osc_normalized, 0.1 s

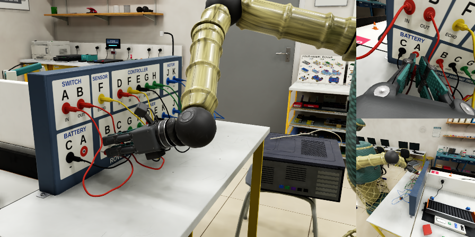R 704 266 963, 95 -1 -33, -1 -100 0, 12. Camera 225 888 1233, 42 -87 -25, -90 -44 1

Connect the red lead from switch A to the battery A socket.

[0.068, 0.002, -0.015, 0.000, 0.000, 0.000, 1.00]
